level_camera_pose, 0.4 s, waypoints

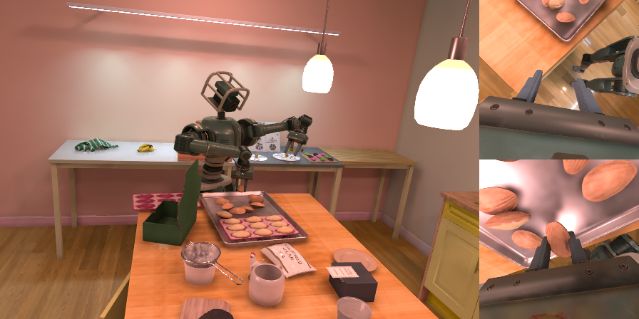R 61 659 1741, 1 98 20, -100 0 3, 30. L 332 501 1970, -38 84 -40, -72 0 69, 58. Base. Camera 730, 2 28 96, 100 -8 0
R515665685501598520400500503030 L583625743462584460428500569058 B500500500

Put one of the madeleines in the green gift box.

R515657682500599517400500505030
